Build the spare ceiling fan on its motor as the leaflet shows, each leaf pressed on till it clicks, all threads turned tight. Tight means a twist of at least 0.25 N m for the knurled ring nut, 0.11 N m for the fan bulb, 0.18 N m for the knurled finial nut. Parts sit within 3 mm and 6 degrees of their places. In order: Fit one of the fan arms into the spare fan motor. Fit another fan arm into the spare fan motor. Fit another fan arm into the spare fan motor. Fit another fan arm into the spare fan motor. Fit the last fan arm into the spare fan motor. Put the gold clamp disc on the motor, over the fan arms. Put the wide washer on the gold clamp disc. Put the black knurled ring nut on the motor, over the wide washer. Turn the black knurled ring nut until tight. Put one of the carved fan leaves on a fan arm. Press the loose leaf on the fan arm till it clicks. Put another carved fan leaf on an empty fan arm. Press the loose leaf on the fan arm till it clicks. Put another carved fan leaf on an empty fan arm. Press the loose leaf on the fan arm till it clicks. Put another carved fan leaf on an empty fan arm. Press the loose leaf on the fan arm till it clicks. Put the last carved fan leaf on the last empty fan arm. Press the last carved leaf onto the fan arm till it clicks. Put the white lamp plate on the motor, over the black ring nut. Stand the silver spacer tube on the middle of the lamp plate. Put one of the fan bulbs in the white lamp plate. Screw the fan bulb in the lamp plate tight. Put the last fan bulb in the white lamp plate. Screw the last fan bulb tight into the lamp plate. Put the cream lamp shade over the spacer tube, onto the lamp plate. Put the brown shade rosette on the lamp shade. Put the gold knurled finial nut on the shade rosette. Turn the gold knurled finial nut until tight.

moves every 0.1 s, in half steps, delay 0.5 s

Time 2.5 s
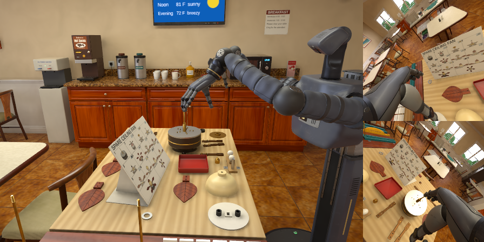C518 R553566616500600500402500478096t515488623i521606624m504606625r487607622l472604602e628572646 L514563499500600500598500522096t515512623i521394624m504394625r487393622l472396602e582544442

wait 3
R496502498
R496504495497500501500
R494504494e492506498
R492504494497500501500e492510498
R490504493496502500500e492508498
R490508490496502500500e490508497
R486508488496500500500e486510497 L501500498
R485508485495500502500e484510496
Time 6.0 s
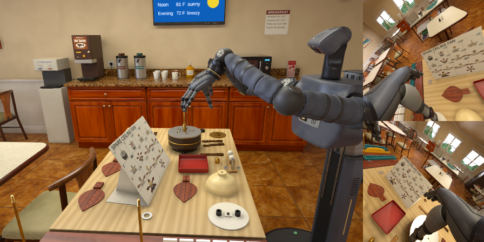C518 R526567583492599488404489476096t515488623i521606624m504606625r487607622l472604602e600572638 L514563499500600500598500522096t515512623i521394624m504394625r487393622l472396602e582544442

R490490488504502505500e496480500
R492490489504502505500e496482500
R495490493503502504500e497484501
R494492494503502504500e496486500
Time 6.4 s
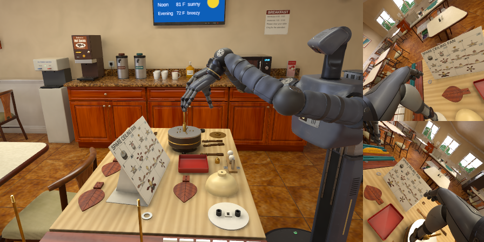C518 R523565579489599490404487476096t515488623i521606624m504606625r487607622l472604602e597568637 L514564499500600500598500522096t515512623i521394624m504394625r487393622l472396602e582544442

R495492497e497490501
R496494495501502503500e498490499
R497496496e500490500 Le501498498
R499496497502500501500e502494501
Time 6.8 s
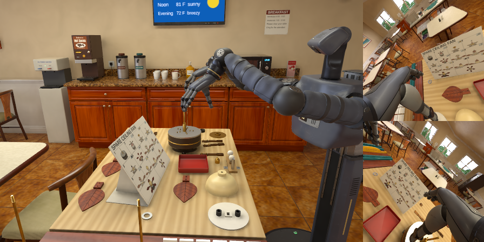C518 R520563576486599494404485477096t515488623i521606624m504606625r487607622l472604602e595563636 L514564499500600500598500522096t515512623i521394624m504394625r487393622l472396602e582544442

R500496500502500501500e500498500
Re500498500
hold
R500500500
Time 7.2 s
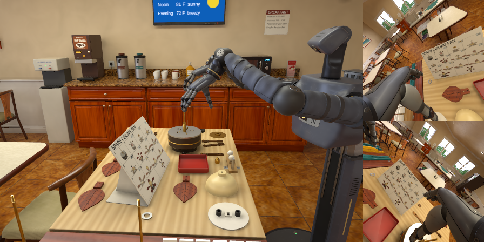C518 R519561575484599495404483478096t515488623i521606624m504606625r487607622l472604602e594561636 L514563499500600500598500522096t515512623i521394624m504394625r487393622l472396602e582544442

hold
hold
hold
Li499500500m500510500r500504501
Li497500500m500534493r500524499l501512505
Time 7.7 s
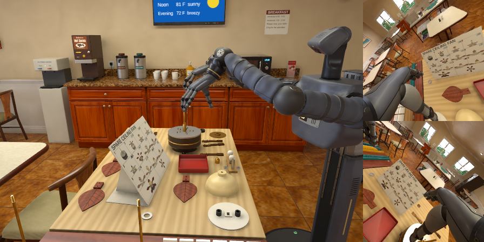C518 R519561575483598496404483478096t515488623i521606624m504606625r487607622l472604602e594560636 L514563499500600500598500522096t515512623i521394624m504394625r487393622l472396602e582544442

Li495500500m501554471r501557481l504543504
Li495500500m502547457r502558455l507562480
Lm502524463r503535451l505547455
Lm501507482r501509469l502519458
Lm500502493l500501480
Lm500500495r500500495l501499493
Lm500500496r500499497l500499497
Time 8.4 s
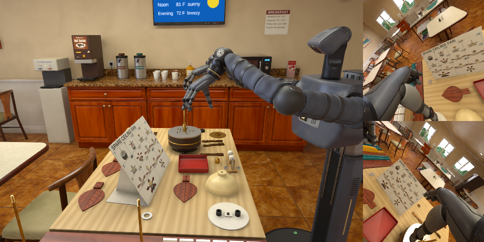C518 R519561575483598496404483478096t515488623i521606624m504606625r487607622l472604602e594560636 L514563499500600500598500522084t515512623i518395624m504432615r487426619l473415609e582544442

Lr500500498l501500498
Lr500500499
hold
hold
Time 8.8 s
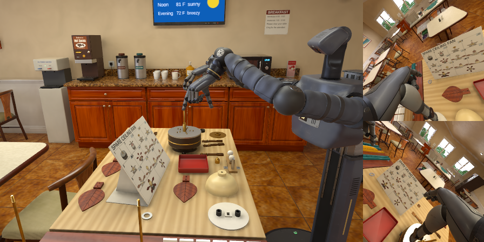C518 R519561575483598496404483478096t515488623i521606624m504606625r487607622l472604602e594560636 L514563499500600500598500522072t515512623i515395624m506457578r490460570l478462563e582544442

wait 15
L506506472498496499500t500496501i500510502
L514512440498490499500t500488502i500517499
L523518410496486500500t500489501i500515496e517506425
L531522392494482499500t500489499i500512488e529494411
L535524387495482497500t500491494i501512485
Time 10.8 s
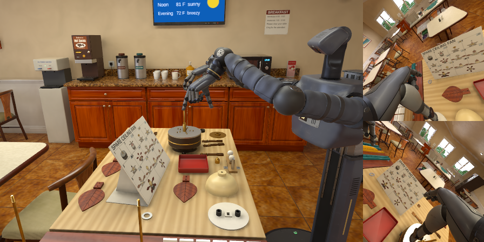C518 R519561575483598496404483478096t515488623i521606624m504606625r487607622l472604602e594560636 L514563499500600500598500522072t515512623i515395624m506457574r490460566l479461560e582544442

L539524389496482495500t500489487i502511488
L539526392495482497500t500489484i501510495
L543526394495482497500t501488488i501507499e547504421
L547526394496482495500t501488494e558488420
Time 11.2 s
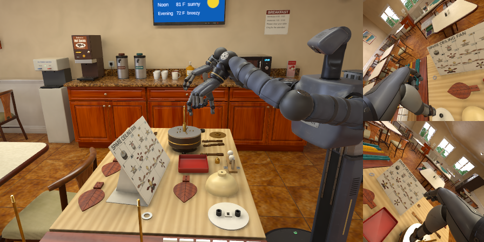C518 R519561575483599496404483478096t515488623i521606624m504606625r487607622l472604602e594560636 L518567485500600497595500530051t515501625i515413621m506457574r490460566l479461560e584545432

L552522394496480495500t500498499i501503499
L556524399495480497500t500493498i502511496m500500497r500499498l500499498e561506433
L557526401493482496500t501499499i499500500m501500500r500499500l500499500e568494436
L562526401494482494500t501498499i499497501m500500501e573496439
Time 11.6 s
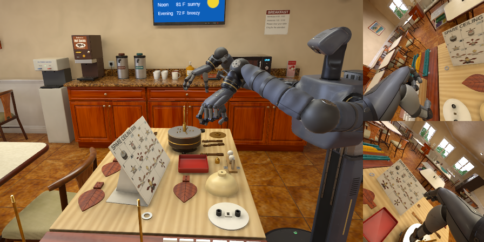C518 R519561575483598496404483478096t515488623i521606624m504606625r487607622l472604602e594560635 L526572461502600494590500543029t516486610i517428608m506457574r490460566l479461560e592548413

L565524403496482495500t500499501r500500501l500500501e572510446
L569524405496482495500e575518449
L571524409496482495500e580520452
L575524411496482495500e583518458
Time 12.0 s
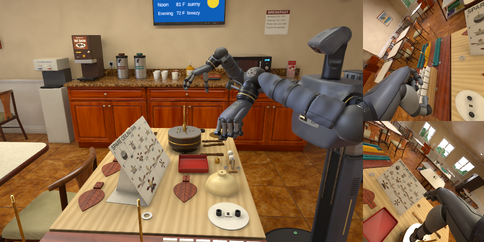C518 R519561575483598496404483478096t515488623i521606624m504606625r487607622l472604602e594560636 L538578438505599491583500555015t516477606i518437606m506457573r490460565l479461559e605548397

L574524417496482495500e582518465
L561520433496484495500e568512475
L545514454497490496500e549510485
L524506476499494497500
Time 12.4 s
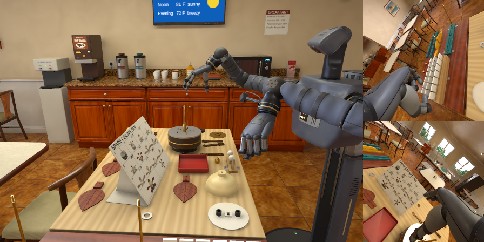C518 R519561575483598496404483478096t515488623i521606624m504606625r487607622l472604602e594560636 L552583417509599489575500566016t517475607i517431607m506457574r490459566l479460560e621549384

hold
hold
hold
L500500500
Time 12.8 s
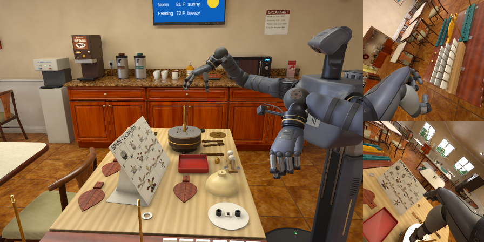C518 R519561575483598496404483478096t515488623i521606624m504606625r487607622l472604602e594560636 L567588400513598488566500575016t517475607i517431607m506457574r490459566l479460560e639553376

B500500497
B500500492
B500500485
B500500478
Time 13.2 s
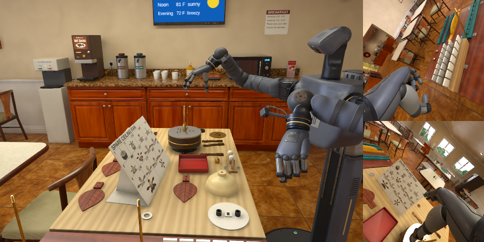C518 R519561575483598496404483478096t515488623i521606624m504606625r487607622l472604602e594560636 L569588399515598488565500576016t517475607i517431607m506457574r490459566l479460560e642554375

R501500503 B500500472
R501500503 L499500502 B500500467
B500500462
R501500503500502500500 B500500457
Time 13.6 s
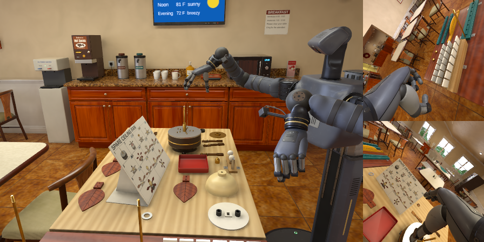C518 R520561577483598496404483479096t515488623i521606624m504606625r487607622l472604602e595560636 L567588400514598488566500575016t517475607i517431607m506457574r490459566l479460560e641554375

B500500451
B500500446
L499498502 B500500442
B500500438
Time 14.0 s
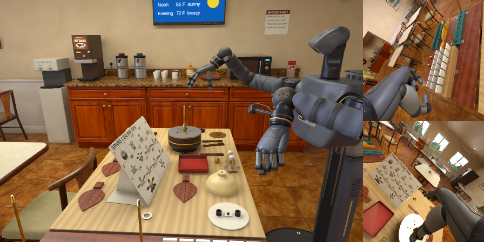C518 R526561590483598498402483488096t515488623i521606624m504606625r487607622l472604602e605560642 L557589409513598486573500569016t517475607i517431607m506457574r490459566l479460560e630554378

L500500500500502500500 B500500433
L502500501 B500500429
R502500501 B500500426
B500500423
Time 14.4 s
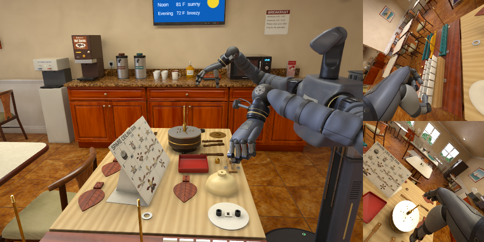C518 R540561611483599501402483504096t515488623i521606624m504606625r487607622l472604602e625560649 L543589427511598485582500557016t517475607i517431607m506457574r490459566l479460560e610554385

B500500421
B500500419
L500500500 B500500417
B500500415
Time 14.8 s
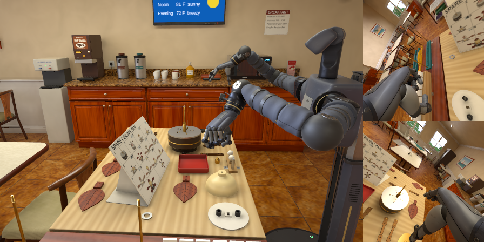C518 R562561635483599504404483524096t515488623i521606624m504606625r487607622l472604602e652560655 L528589454508598483592500538016t517475607i517431607m506457574r490459566l479460560e586554398

B500500415
B500500414
B500500414
B500500414
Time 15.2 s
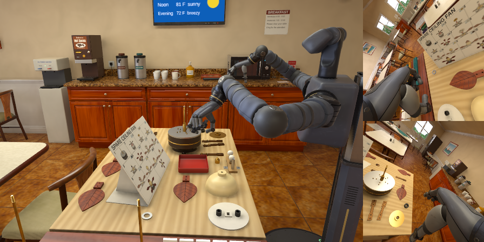C518 R594561656485599508413483546096t515488623i521606624m504606625r487607622l472604602e686560654 L517589489503598481599500515016t517475607i517431607m506457574r490459566l479460560e561554421

B500500416
B500500417
B500500419
B500500421
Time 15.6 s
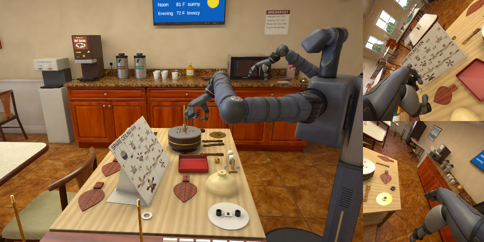C518 R633561670487599512428483567096t515488623i521606624m504606625r487607622l472604602e721560644 L516589529498598481599500489016t517475607i517431607m506457574r490459566l479460560e540554451

B500500424
B500500426
B500500430
B500500434
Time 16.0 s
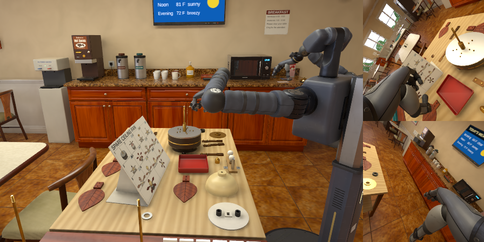C518 R673561673490599514447483583096t515488623i521606624m504606625r487607622l472604602e752560626 L525589566494598482593500464016t517475607i517431607m506457574r490459566l479460560e528554485

B500500438
B500500443
B500500448
B500500452
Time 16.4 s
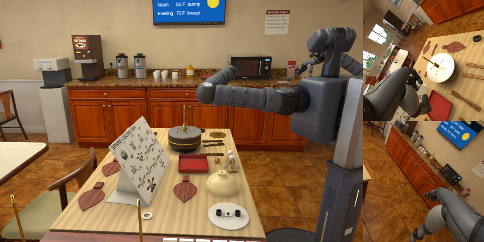C518 R710561667494598516467483593096t515488623i521606624m504606625r487607622l472604602e776560603 L540589597490598484583500444016t517475607i517431607m506457574r490459566l479460560e525554517

L498500499 B500500457
R498500499 B500500463
R497500501 B500500469
L498500499 B500500475
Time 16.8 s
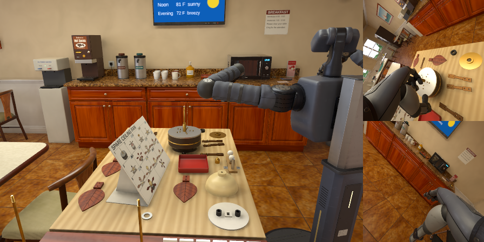C518 R737561657497598517484483597096t515488623i521606624m504606625r487607622l472604602e791560580 L557589618487598486571500430016t517475607i517431607m506457574r490459566l479460560e529554544

B500500481
L498500499 B500500486
R497498501 L497500496 B500500492
B502500498
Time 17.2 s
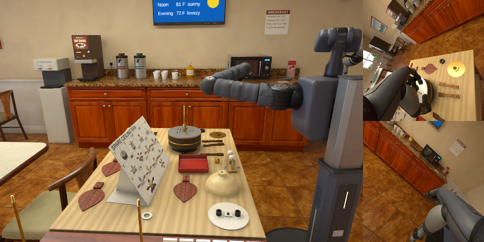C518 R754561647499598517497483598096t515488623i521606624m504606625r487607622l472604602e799560563 L571588631485598488562500422016t517475607i517431607m506457574r490459566l479460560e534554562

L498500499500498500500 B507500500
B516500501
L502502505500500500500 B525500501
B534500500
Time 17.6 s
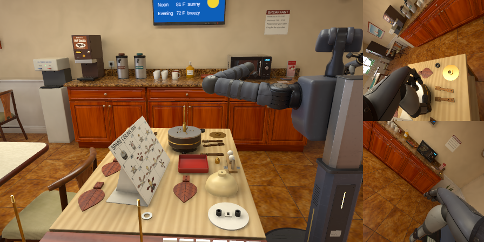C518 R761561642500598517502483598096t515488623i521606624m504606625r487607622l472604602e801560555 L577589636485598489558500418016t517475607i517431607m506457574r490459566l479460560e537554570

L499502506 B542500500
B549500500
B555500500
B560500500
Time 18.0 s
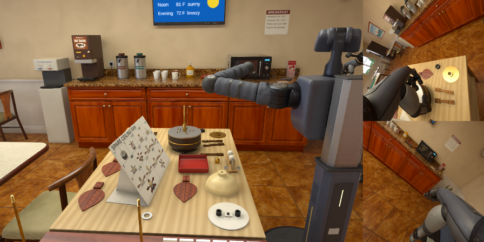C518 R761560646500598518502482598096t515488623i521606624m504606625r487607622l472604602e802560558 L577588639485598489558500419016t517475607i517431607m506457574r490459566l479460560e537554573

B564500500
B567500500
B570500500
B570500500
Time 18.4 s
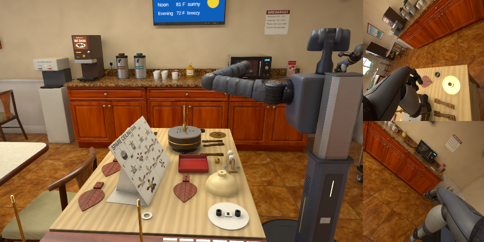C518 R761560666500598517502483598096t515488623i521606624m504606625r487607622l472604602e802560576 L578588659485598489558500419016t517475607i517431607m506457574r490459566l479460560e537554591

B570500500
B568500500
B565500500
B560500499
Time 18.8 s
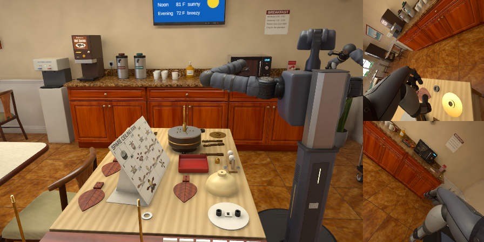C518 R762561694500598517502483598096t515488623i521606624m504606625r487607622l472604602e802560603 L578588687485598489558500419016t517475607i517431607m506457574r490459566l479460560e538554618

B555500499
B550500500
B543500500
B535500500
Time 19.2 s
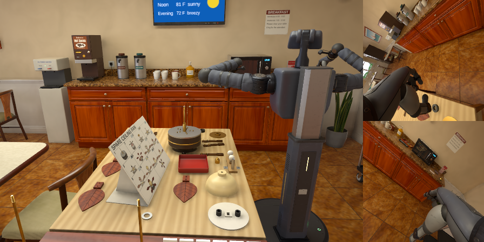C518 R762561725500599517502483598096t515488623i521606624m504606625r487607622l472604602e803560634 L579589718485598489558500419016t517475607i517431607m506457574r490459566l479460560e538554648

B526500500
B517500500
B508500500
B502500507
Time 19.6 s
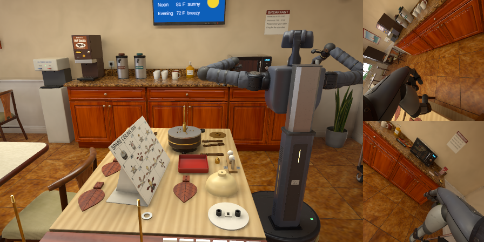C518 R763561748500599517502483599096t515488623i521606624m504606625r487607622l472604602e803560658 L579589741485598489558500419016t517475607i517431607m506457574r490459566l479460560e539554673

B500500522
R496500498500498500500 B500500541
L496502500 B500500554
R494500503 B500500559
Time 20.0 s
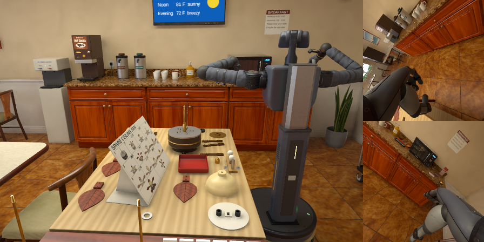C518 R763561758500599517502483599096t515488623i521606624m504606625r487607622l472604602e803560670 L579589752485598489558500418016t517475607i517431607m506457574r490459566l479460560e539554685

L496500498 B500500555
B500500542
B499500524
R506500501 L505498503
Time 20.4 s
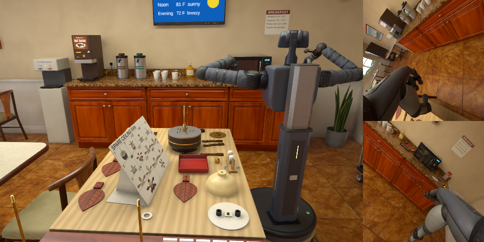C518 R752561765498598517493483598096t515488623i521606624m504606625r487607622l472604602e801560679 L570588743485598488565500424016t517475607i517431607m506457574r490459566l479460560e536554678

R507500499
L504500502
hold
hold
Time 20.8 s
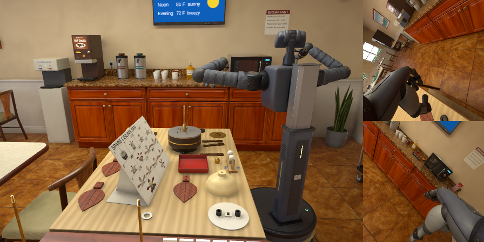C518 R730561776496599517479483596096t515488623i521606624m504606625r487607622l472604602e791560700 L553589727488598486575500434016t517475607i517431607m506457574r490459566l479460560e530554655

hold
hold
hold
L474514493499496502500
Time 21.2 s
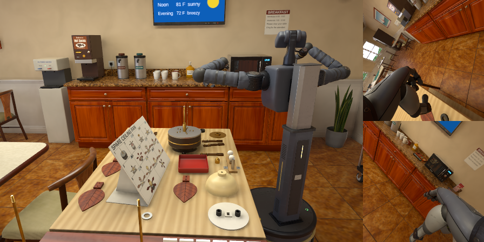C518 R731561776496599517478483596096t515488623i521606624m504606625r487607622l472604602e790560701 L554588727488598486575500434016t517475607i517431607m506457574r490459566l479460560e529554654

L444530486499490502500
L416546478497486501500
L401554472496484503500
L397558468496484503500
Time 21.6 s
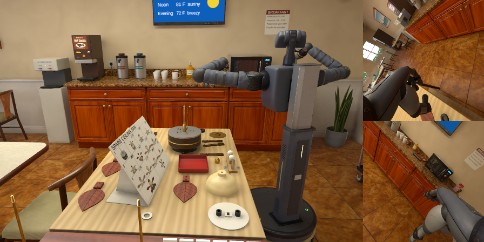C518 R730561776496599517478483596096t515488623i521606624m504606625r487607622l472604602e790560700 L554588727488598486575500434016t517475607i517431607m506457574r490459566l479460560e529554654

L398556466495484504500
L400556462495484504500
L402558459496484503500
L401558456496482503500
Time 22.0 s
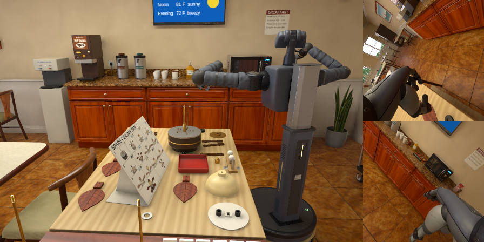C518 R730561776496599517478483596096t515488623i521606624m504606625r487607622l472604602e790560700 L540596724488598483580500440016t517475607i517431607m506457574r490459566l479460560e528557648

L402558454495482504500
L404558451495482504500
L407558448496484503500
L409558445496484503500
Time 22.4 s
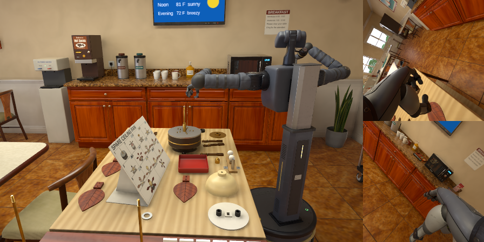C518 R731561776496599517478483596096t515488623i521606624m504606625r487607622l472604602e790560700 L518608716488597478587499451016t517475607i517431607m506457574r490459566l479460560e527561636

L408558442496484503500
L410558439496482503500
L413558438496482503500
L416558437496484503500
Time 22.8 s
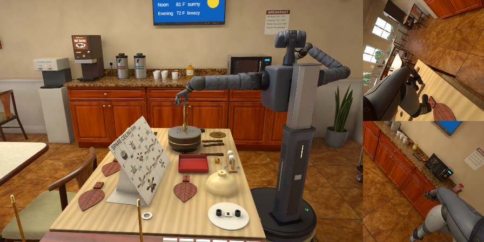C518 R730561776496599517478483596096t515488623i521606624m504606625r487607622l472604602e790560700 L497621705490596473593499463016t517475607i517431607m506457574r490459566l479460560e527563629

L417558435496484503500
L419556432496484503500e497510523
L423554432495484502500e499510531
L437544444496486503500
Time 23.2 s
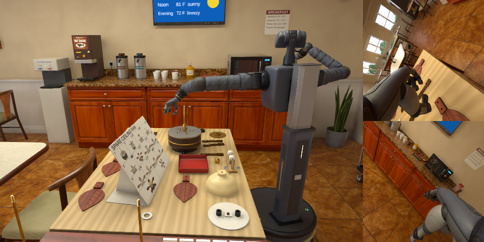C518 R730561776496599517478483596096t515488623i521606624m504606625r487607622l472604602e790560700 L477634692493595469597499475016t517475607i517431607m506457574r490459566l479460560e527564626

L457532461499490502500
L479516480
hold
hold
